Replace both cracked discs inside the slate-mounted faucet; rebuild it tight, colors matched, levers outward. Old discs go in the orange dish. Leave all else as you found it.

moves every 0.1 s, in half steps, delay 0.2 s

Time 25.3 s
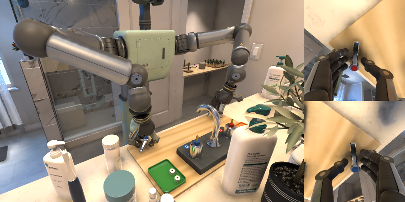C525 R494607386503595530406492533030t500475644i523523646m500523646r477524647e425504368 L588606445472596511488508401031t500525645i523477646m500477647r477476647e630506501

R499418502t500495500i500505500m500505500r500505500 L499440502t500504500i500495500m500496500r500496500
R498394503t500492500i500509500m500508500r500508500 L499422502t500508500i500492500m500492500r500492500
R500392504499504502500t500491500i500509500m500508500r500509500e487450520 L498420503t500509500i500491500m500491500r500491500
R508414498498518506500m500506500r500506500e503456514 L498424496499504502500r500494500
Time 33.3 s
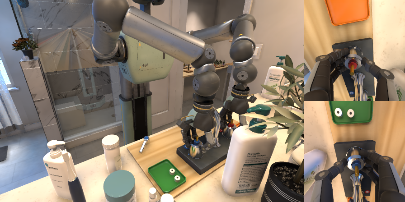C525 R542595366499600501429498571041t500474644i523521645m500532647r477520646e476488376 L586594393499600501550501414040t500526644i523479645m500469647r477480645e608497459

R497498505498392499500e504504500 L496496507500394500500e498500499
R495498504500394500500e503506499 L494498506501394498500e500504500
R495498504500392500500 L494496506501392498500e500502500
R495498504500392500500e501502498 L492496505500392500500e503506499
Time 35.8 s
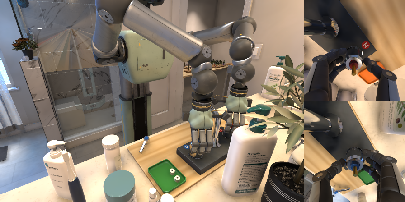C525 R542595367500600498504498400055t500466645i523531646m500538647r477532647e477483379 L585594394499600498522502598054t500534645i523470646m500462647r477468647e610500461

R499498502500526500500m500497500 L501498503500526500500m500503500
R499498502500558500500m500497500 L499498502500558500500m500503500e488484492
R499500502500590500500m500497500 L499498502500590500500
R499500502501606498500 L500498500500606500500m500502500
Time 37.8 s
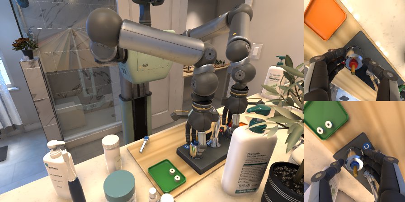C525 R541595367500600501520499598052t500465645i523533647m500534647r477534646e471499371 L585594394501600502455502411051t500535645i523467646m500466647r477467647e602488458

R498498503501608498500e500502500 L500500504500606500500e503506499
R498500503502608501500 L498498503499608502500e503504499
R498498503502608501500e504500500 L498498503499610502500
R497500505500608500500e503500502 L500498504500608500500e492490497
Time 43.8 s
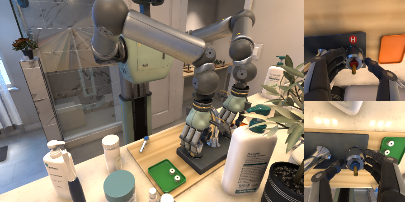C525 R542595367498600500411498454053t500465645i523533647m500535647r477532647e474493374 L585594394498600500598502521052t500535645i523467646m500465646r477468647e605491460

R497498501500608500500 L498498499499608502500r500499500e491500492
R498500499500608500500e497520493 L497498501499608502500e494504491
R500500500500606500500e501504498 L497498501500606500500
R499498502500610500500 L498498503500610500500e492502490
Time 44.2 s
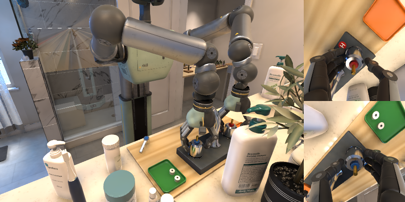C525 R542595367498600501406498533051t500465645i523533647m500534647r477534647e473498372 L585594394498600501583502444051t500535645i523467646m500466646r477467647e603489459

R496496502500608500500e498502499 L496498502500608500500e500512493
R494498501500610500500 L497500501502608501500
R497498501500606500500e498502499 L497498501502606501500e493500493
R497500501500608500500e500502500 L498498503499610502500e499502497
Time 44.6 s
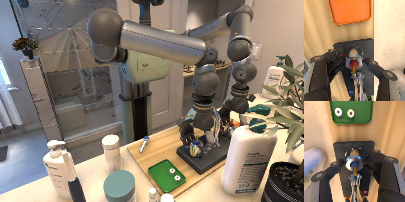C525 R541595367499600502460498592051t500465645i523533647m500534647r477534647e472499371 L585594394500600502515502401051t500535645i523467646m500466646r477467647e602488458

R498498503500606500500e499506497 L498500503499608502500e503506499
R498498503500610500500e498502499 L498498503500608500500
R496498502500608500500e500502500 L498498503500606500500e499504497
R496498502500606500500e500498500 L498496503500608500500e504506500
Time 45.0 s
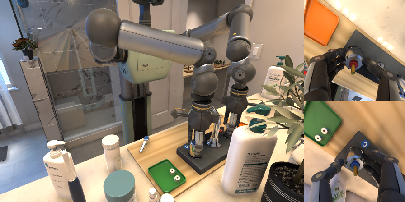C525 R541595367501600501540499592051t500465645i523533647m500534647r477534647e470499371 L585594394501600501438502422051t500535645i523467646m500466646r477467647e601487458

R498500503501606498500 L500500504502608501500e504506500
R500498504501608498500e504502500 L500500504501608503500
R498498503502610501500e504502500 L500500504501608503500
R498496503500600500500e504502500 L500496504500600500500
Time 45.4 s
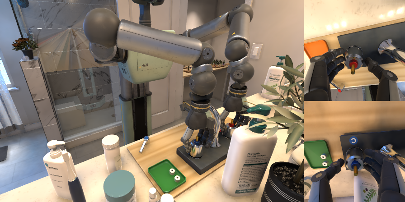C525 R541595367502600500594498535051t500465645i523533647m500534647r477534647e470499370 L585594394502600500400502492051t500535645i523467646m500466646r477467647e602487459

R498500503500564500500 L499496502500562500500
L499498502500522500500
hold
hold
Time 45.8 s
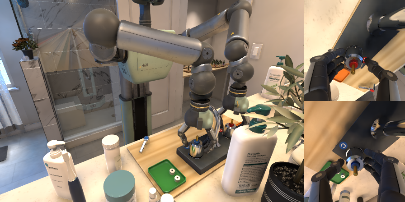C525 R541595367501600499597499476051t500465645i523533647m500534647r477534647e470499370 L585593394501600499412502548051t500535645i523467646m500466646r477467647e600484459

hold
hold
Rt500503500i500496500m500496500r500497500 Lt500497500i500503500m500503500r500503500
Rt500505500i500495500m500495500r500495500 Lt500495500i500505500m500505500r500505500
Ri500495500m500495500 Lr500505500
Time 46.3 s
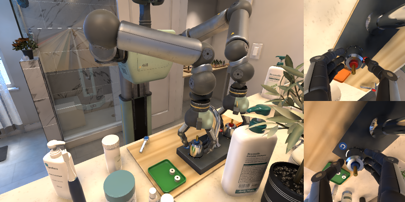C525 R541595367501600500597499477050t500465645i523533647m500533647r477533647e470499370 L585594394501600499412502548050t500535645i523467646m500467646r477467647e600484459

R499498502500496500500t500505500i500495500m500500499r500495500 L499498502500496500500t500495500i500505500m500499500r500505500
R496498502500488500500t500505500i500495500m500501500r500495500 L496498502500488500500t500498500i500505500m500499500r500505500
R496498502500474500500t500504499i500498499m500496499r500498499 L496498502500474500500t500495499i500502500m500503500r500502500
R499498502500442500500t500514496i500494498m500489498r500494498e507484507 L499498502498442499500t500485495i500506498m500510498r500506498
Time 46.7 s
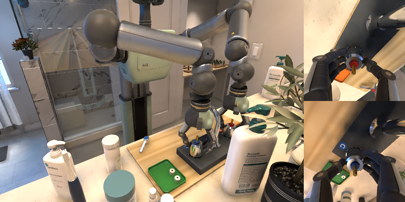C525 R541595367501600500598499481045t500470645i523526647m500533647r477527647e470499370 L585594394501600499410501544045t500531645i523473646m500468646r477473647e600484459

R500498500500410500500t500523492i500489497m500483496r500490497 L500498500498410499500t500475491i500510497m500515497r500511497
R500498500498396499500 L500498500498396499500m500515497r500510497
R502496501498390499500t500521493i500492498m500481496r500491498e511476512 L502498501500392500500i500508498m500518496r500508498
R502496501500390500500t500519494i500495499r500493499 L502498501500390500500t500481494i500507499m500517497r500506499
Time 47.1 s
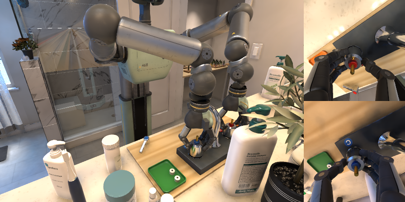C525 R540595367502600501592498539041t500474644i523521645m500532647r477523645e470495372 L584594394502600500401502487040t500526644i523478645m500468647r477479645e603488459

R502498504500392500500t500517495i500496499m500483497r500494499 L502498501501390498500t500483495i500506499m500516497r500505499
R502498504500392500500t500515495m500484497r500495499e520476517 L502498501501392498500t500484495i500505499m500515497r500504499
R502498504498390499500t500514496i500498500m500486497r500496499 L501498503498392499500t500485496i500503499m500514497r500503499
R501498506498392499500t500513496r500497499e515492510 L502498504498394499500t500486496m500513497r500502499e508520498
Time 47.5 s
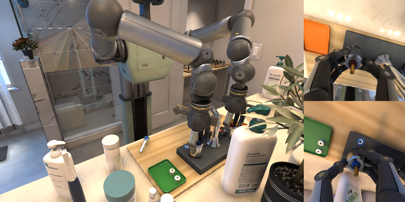C525 R541595366501600502534498594041t500473644i523520645m500531647r477522645e473489375 L585593393501600502443502418040t500527644i523478645m500468647r477479645e606494458

R501498506499392502500t500512497i500499500m500487498e511506502 L502498504500392500500t500487497e498506496
R501498506499392502500m500488498r500498500 L500498504501390498500t500487497i500502500m500512498r500501500
R500498507500392500500t500512497e509506501 L501498506501392498500t500488497e499504497
R500498507500392500500e507508497 L501500506500392500500e501504498
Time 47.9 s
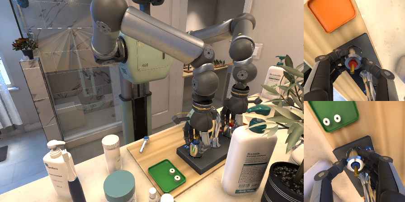C525 R541595366499600502455498589041t500472645i523521646m500531647r477522646e475487377 L585593393500600502520502402041t500527644i523478646m500469647r477479645e607497459

R498498506500390500500t500511497m500489498e507506500 L498500506501392498500t500489497m500511498e501502498
R498498506498390499500i500500499r500499499 L498498506501390498500i500502499e502504501
R498498506498392499500i500501500e508502503 L498498506498392499500t500490498r500501500e504508500
R497498508500394500500t500510497e504510498 L497500505498394499500e502504501
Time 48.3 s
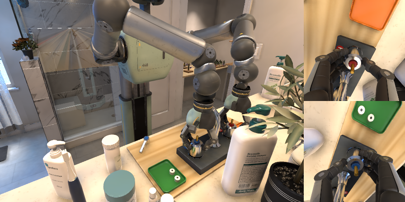C525 R542595367499600501404498528041t500472645i523521645m500531647r477522646e476487377 L586593393499600501586502449041t500527645i523478646m500468647r477478646e608497459

R496498507500392500500t500511497i500499500r500498500e504504500 L497500505500392500500i500501500
R496498507500392500500e504502500 L497498505500392500500m500510498e501502498
R495498504500390500500t500512497i500498500e504500500 L495500504500392500500t500490497
R495498504500394500500e499504497 L495500504501394498500e498502496
